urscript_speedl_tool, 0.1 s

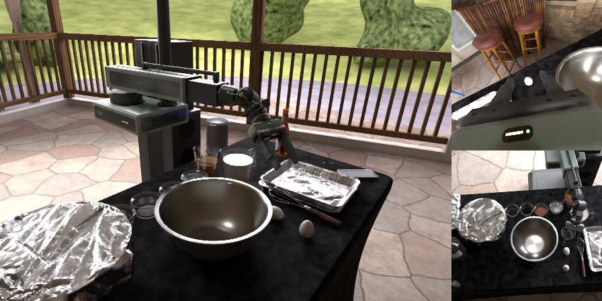R 193 376 820, 44 58 -68, -84 1 -54, 67. Camera 587, 1 39 92, 100 -3 0

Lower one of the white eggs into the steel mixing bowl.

speedl(in_tool([-0.079, -0.008, 0.058, 0.00, 0.00, 0.00]), a=5)
rq_move(101)
